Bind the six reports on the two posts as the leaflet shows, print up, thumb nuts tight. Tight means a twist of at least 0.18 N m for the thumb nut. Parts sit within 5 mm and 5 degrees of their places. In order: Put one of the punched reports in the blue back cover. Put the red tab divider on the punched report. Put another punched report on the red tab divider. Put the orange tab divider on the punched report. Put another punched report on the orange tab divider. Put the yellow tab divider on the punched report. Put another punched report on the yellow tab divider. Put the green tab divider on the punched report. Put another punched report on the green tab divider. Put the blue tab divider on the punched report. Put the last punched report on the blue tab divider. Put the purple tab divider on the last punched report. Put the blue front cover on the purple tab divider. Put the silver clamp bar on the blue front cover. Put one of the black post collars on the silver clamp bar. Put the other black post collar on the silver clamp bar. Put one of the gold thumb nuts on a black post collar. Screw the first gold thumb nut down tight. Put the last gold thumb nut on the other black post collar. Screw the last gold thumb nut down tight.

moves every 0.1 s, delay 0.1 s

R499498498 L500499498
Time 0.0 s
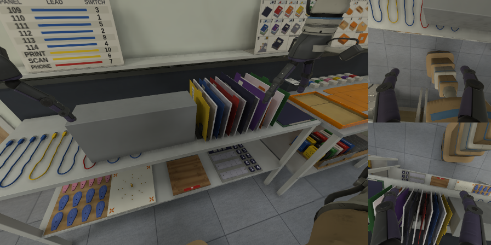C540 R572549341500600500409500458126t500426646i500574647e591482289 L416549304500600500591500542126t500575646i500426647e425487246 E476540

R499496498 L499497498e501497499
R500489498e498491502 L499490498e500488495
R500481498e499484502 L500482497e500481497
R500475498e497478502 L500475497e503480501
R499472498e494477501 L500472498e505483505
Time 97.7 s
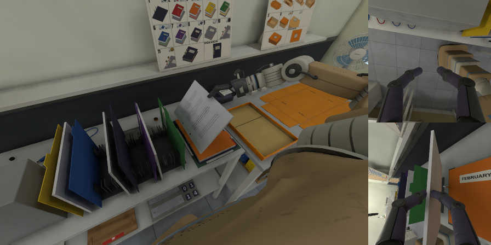C546 R529591375414549514551581529001t500490645i500508644e614547313 L372565228500600500580500560030t500524646i500477647e389492176 E463546

R511509504498500501500
R515513506497501502500
R519518508496501502500
R521521508496501502500e494492509
R521524508495501502500e492491512
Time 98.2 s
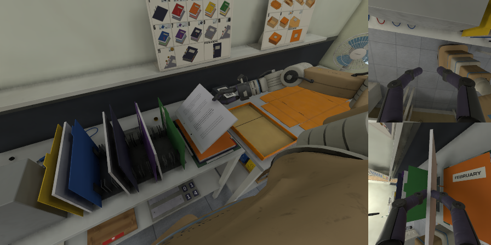C546 R537600379413548511549584523001t500491644i500508644e613545316 L372565228500600500580500560030t500524646i500477647e389492176 E463546

R517523507496501501500e491496514
R513520505497501501500
R510516504498501501500
R509516503498501501500
R508516502498501501500e487507512
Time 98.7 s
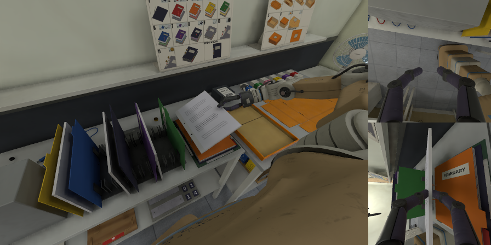C546 R544612382412546509547586517001t500492644i500509645e607544323 L372565228500600500580500560030t500524646i500477647e389492176 E463546

R508517502498501501500t500518490i500470483e487513511
R507518502498501501500e487519510
R506517501
R504517501i500469481
R503516500
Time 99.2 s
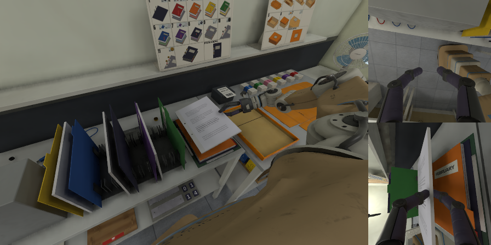C546 R547622383411546508546587514001t500493644i500510646e601554327 L372565228500600500580500560030t500524646i500477647e389491176 E463546

R502512499
R501505499500500500500
R501499500
hold
hold
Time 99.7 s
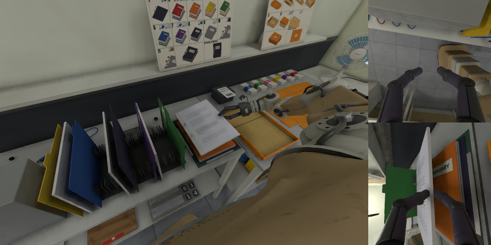C546 R547626383411545508546588514001t500493644i500510646e599559328 L372565228500600500580500560030t500524646i500477647e389491176 E463546

R501507500501501498500
R501518500502500496500
R501523499503500495500t500516491i500468479
R501522500503500494500
R502519500504500493500
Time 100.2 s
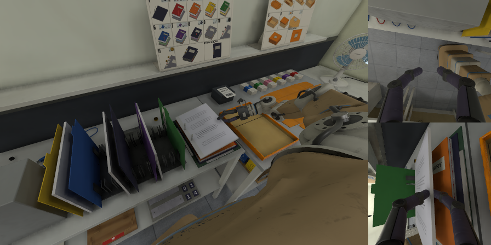C546 R547635383414551509551584516001t500493643i500510646e596563328 L372565228500600500580500560030t500524646i500477647e389491176 E463546

R503515500504500492500
R502508500503500495500
hold
hold
Rt500515493
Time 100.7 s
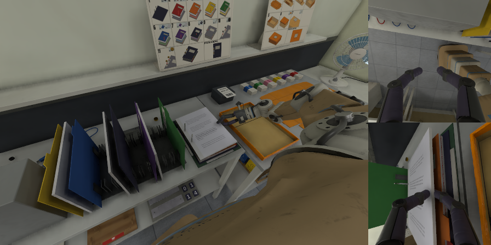C546 R547640384418555511556580520001t500493643i500511647e595563329 L372565228500600500580500560030t500524646i500477647e389491176 E463546

R501499500501500498500t500511495i500474485
R502499500501499498500t500504498i500491496
R502499500501499498500t500499500i500501500
R503498502502499496500t500497500i500502500
R506496503503499493500t500495500i500503499
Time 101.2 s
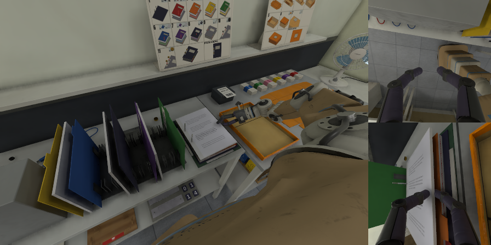C546 R548641384419558511558578521005t500492643i500514648e594563330 L372565228500600500580500560030t500524646i500477647e389491176 E463546

R507496502504499491500t500491501i500505498
R506496501504499491500t500493502i500504498e505477503
R504497500i500502499e504485500
R502498499501500498500t500498501e501496500
Rt500499501i500499501
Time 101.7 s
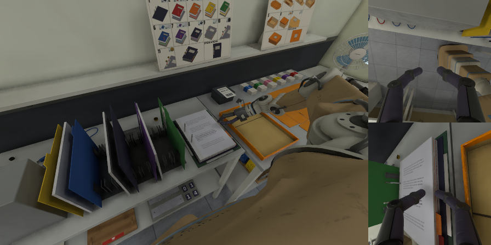C546 R551640385426566513567570526019t500483645i500519646e596553331 L372565228500600500580500560030t500524646i500477647e389492176 E463546

Rt500499501
R499495499
R500481499e510485495
R499467499e519477489
R490461494501500497500e523477483
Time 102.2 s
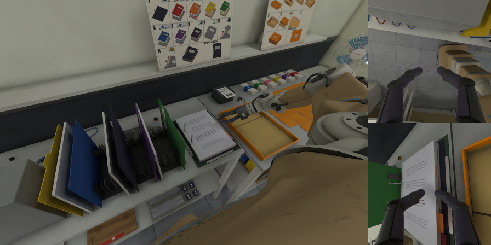C546 R551634386426566514567569526020t500482646i500518647e601548328 L372565228500600500580500560030t500524646i500477647e389492176 E463546

R480461489503500493500t500501500i500498500e523484480
R467460482506499487500
R458459477508498482500
R455459476509498480500t500504499i500494498
R454460477510498480500t500501500i500499500
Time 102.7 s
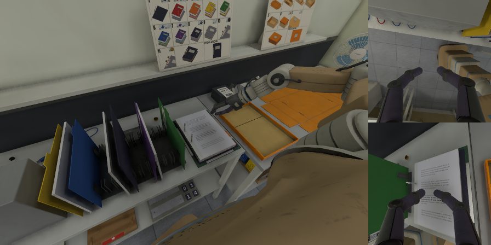C546 R536615378441578521579551533017t500483646i500516647e609542321 L372565228500600500580500560030t500524646i500477647e389491176 E463546

R453459477510499480500t500503499i500495498
R453459476510499481500t500501501i500500501
R453460477511499481500t500502499i500497499e431455540
R452461477511500481500t500501501i500500501e413440532
R452466476511500481500t500502499i500497499e400431515
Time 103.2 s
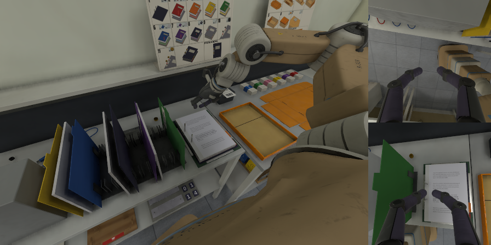C546 R512595366470588537590513542009t500486645i500512646e590529336 L372565228500600500580500560030t500524646i500477647e389491176 E463546

R453474475510500481500t500501501i500501501e395432493
R454485475509500482500e394444475
R455495476508500484500e400463462
R455501476508500484500e404480453
R458505478508499485500e417497451
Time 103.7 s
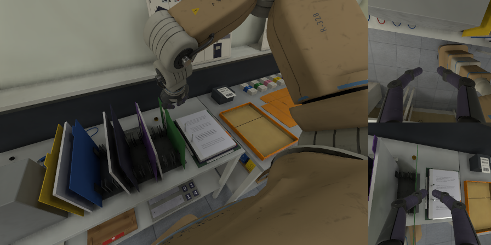C546 R488586355499585553588475540008t500487646i500512647e537498330 L372565228500600500580500560030t500524646i500477647e390491176 E463546

R473504485505499491500e450504467
Re482503488
R502500499
hold
hold
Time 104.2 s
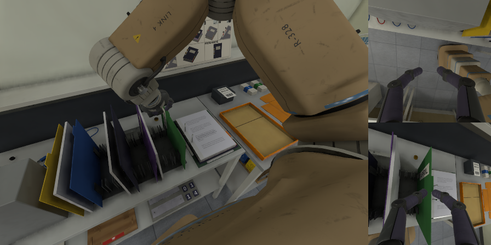C546 R479588350508581558585463539008t500488646i500512647e514497316 L373565228500600500580500560030t500524646i500477647e390491176 E463546

hold
R501499499
R502500500
hold
hold
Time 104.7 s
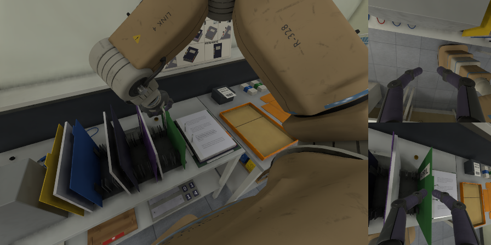C546 R479588350508581558584463539008t500488646i500512647e514497316 L373565228500600500580500560030t500524646i500477647e390492176 E463546

hold
hold
B500501500
B501508500
B504517500
B506527500
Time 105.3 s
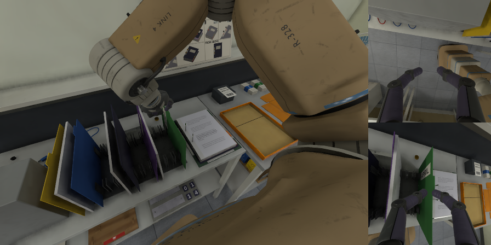C546 R478588350508581558585464539008t500488646i500512647e512497315 L372565228500600500580500560030t500524646i500477647e388492176 E463546

R498499498 B507536500
B509544499
B511552499
B512558500
B512563500
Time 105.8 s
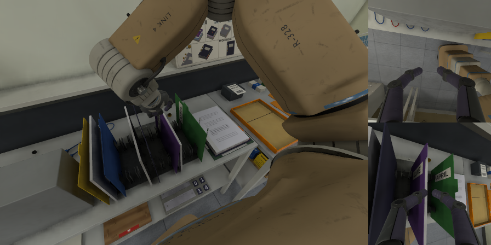C546 R479588350508581558585464539008t500488646i500512647e516497317 L372565228500600500580500560030t500524646i500477647e392492177 E463546

B513566499
B514566499
B514567500
B513566500
B512561500
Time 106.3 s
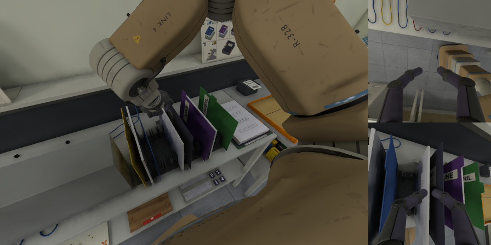C546 R479588350508581558584463539008t500488646i500512647e514497316 L373565228500600500580500560030t500524646i500477647e390492176 E463546

B511557500
B510552499
B509545499
B507535500
B506528500
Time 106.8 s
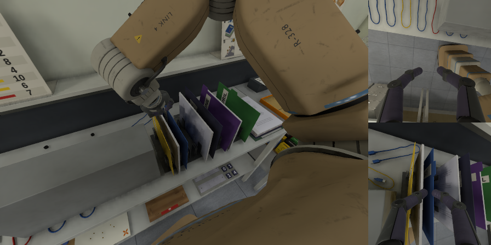C546 R480588350508581558584463539008t500488646i500512647e515497317 L373565228500600500580500560030t500524646i500477647e391491177 E463546

B504517500
B502507500
hold
hold
hold
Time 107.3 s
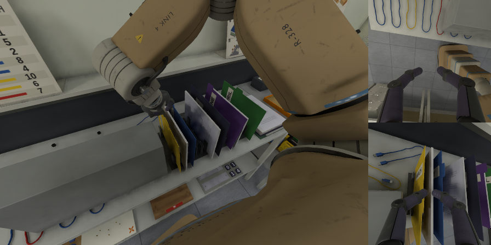C546 R479588350508581558585464539008t500488646i500512647e514497316 L373565228500600500580500560030t500524646i500477647e390491176 E463546

hold
hold
hold
hold
hold
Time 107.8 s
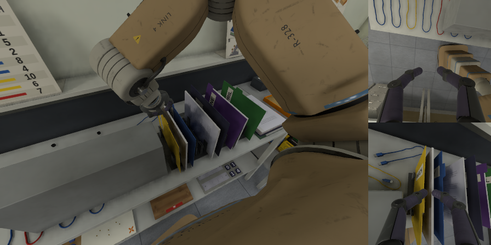C546 R479588350508581558584463539008t500488646i500512647e514497316 L373565228500600500580500560030t500524646i500477647e390492176 E463546

hold
R500504498
R499509497
R500507498
hold
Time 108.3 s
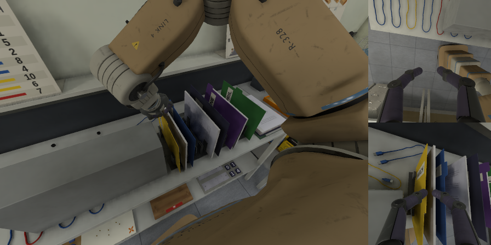C546 R478591349508581558584463539008t500488646i500512647e512499316 L373565228500600500580500560030t500524646i500477647e390492176 E463546

hold
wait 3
R502499501
hold
hold
hold
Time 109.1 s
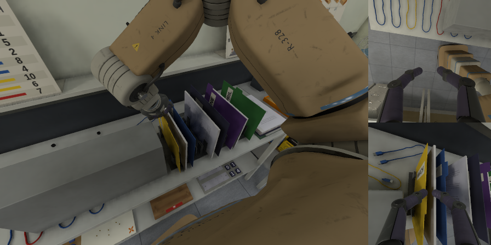C546 R479591350508581558584463539008t500488646i500512647e512499316 L373565228500600500580500560030t500524646i500477647e390492176 E463546

R503510499501500501500
R503520498
R503521499
R502518500t500502499i500498499
R502512500t500505498i500494498
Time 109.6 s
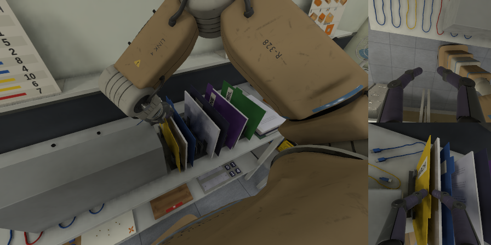C546 R479599349508580559585463539008t500488646i500512647e510504318 L373565228500600500580500560030t500524646i500477647e390492176 E463546

R501509498t500507497i500488495
R502508499t500512494i500479490
Rt500518490i500471483
Rt500517490i500470482
Rt500518490
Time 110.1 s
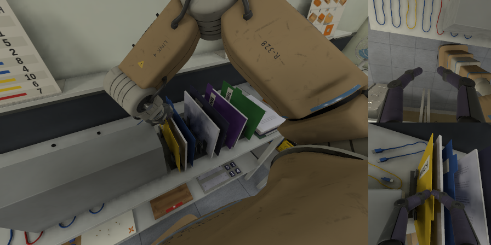C546 R479600350505581558586467539000t500496644i500508645e511505320 L372565228500600500580500560030t500524646i500477647e390492177 E463546

Ri500470482
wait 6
R503505500t500509495i500483492
R503502500t500501500i500499500
R502500500t500498500i500502500
R502498499501500498500
R503495499500500502500
R503491498498500506500
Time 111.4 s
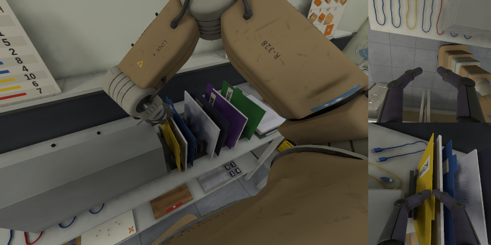C546 R479599349506582557585466539001t500494644i500511646e512504319 L373565228500600500580500560030t500524646i500477647e390491176 E463546

R504489496497500509500
R505490496496500510500i500499500
R505492496495500511500
R504493496495500511500
R504493496495500511500
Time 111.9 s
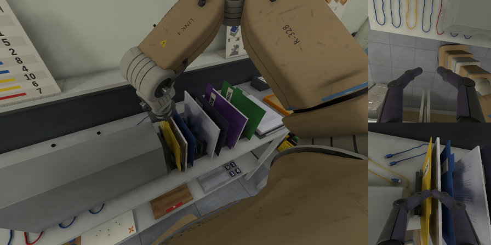C546 R480595347491585551590485541001t500493644i500511646e525499326 L373565228500600500580500560030t500524646i500477647e390492176 E463546

R504494496495500511500
R504496498497500507500t500499500i500499500
Rt500497501i500500501
Rt500496502i500501501
Rt500496501
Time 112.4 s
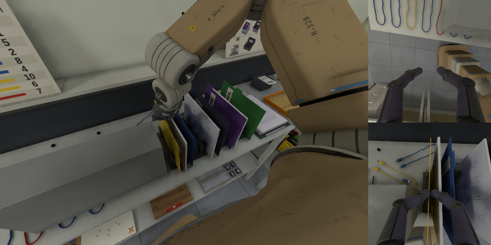C546 R480594346480586547591498542002t500492644i500510646e532499329 L372565228500600500580500560030t500524646i500477647e389492176 E463546

Rt500497501i500501500
hold
hold
hold
R501501497500500499500
R501503495
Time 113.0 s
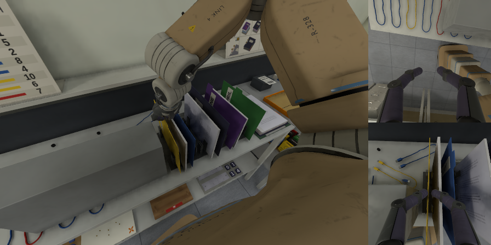C546 R481594346481586547591498542007t500488646i500511647e532499329 L372565228500600500580500560030t500524646i500477647e390492176 E463546

R501506496500499499500
R501507499i500499500
R502506500t500504499i500494498
R502504500t500501500i500499500
Rt500504499i500494498
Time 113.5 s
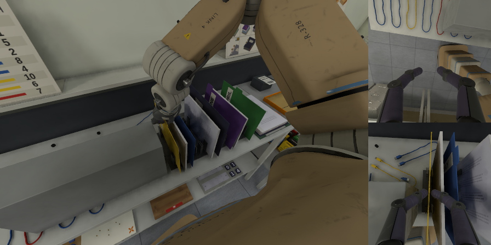C546 R481597345482587546590496542002t500490645i500509646e530501329 L372565228500600500580500560030t500524646i500477647e390492176 E463546

Rt500499501i500501501
Rt500503499i500495498
Rt500510495i500485493
Rt500519490i500474485
Rt500521488i500471481
hold
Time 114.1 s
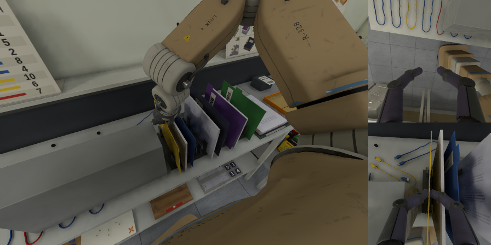C546 R481598345482587546590496542000t500493645i500505645e530501329 L372565228500600500580500560030t500524646i500477647e390492176 E463546

hold
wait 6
R502491499500501500500
R502482499
R501472499500501501500
R501464500
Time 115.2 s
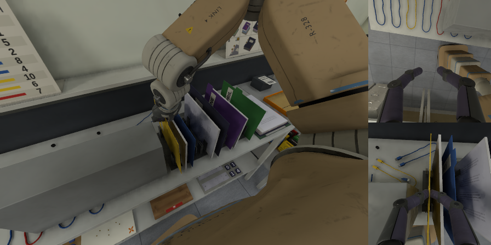C546 R481591345482587547591497541000t500493644i500505645e533497328 L372565228500600500580500560030t500524646i500477647e390492176 E463546

R502455500
R502450500
R501456499499499500500
R501465500
R502470500
